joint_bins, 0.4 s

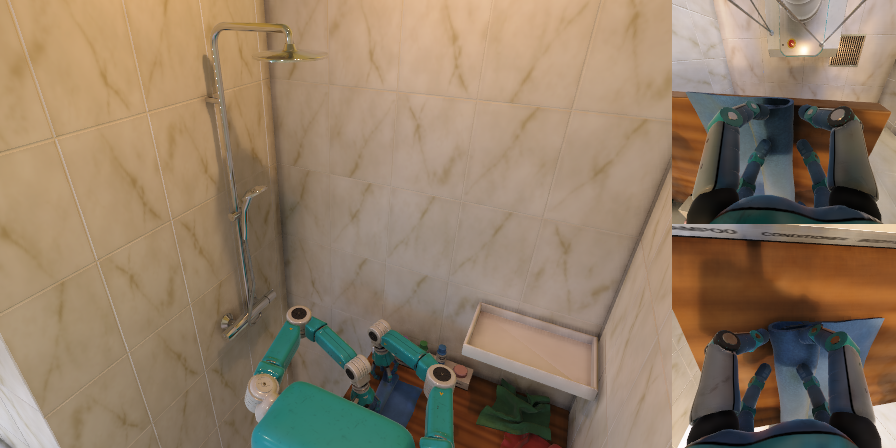R joints 95 11 -70 63 -96 100 25, 487 22 36, 1 -16 -99, -70 -70 11, 48, tips 0 -30 123, 30 0 123, 0 31 123, -31 0 123. L joints 94 35 -76 127 -92 76 -114, 292 16 37, 0 -18 -98, -70 70 -13, 48, tips 0 30 123, 30 0 123, 0 -31 123, -31 0 123. Torso joints 332. Base. Camera -615 -357 1357, 77 42 -49, 47 -88 0

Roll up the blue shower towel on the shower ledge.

123 127 125 128 125 123 128 96 128 128 128 128 128 128 128 128 128 128 128 128 123 125 122 127 119 125 129 96 128 128 128 128 128 128 128 128 128 128 128 128 128 128 128 128
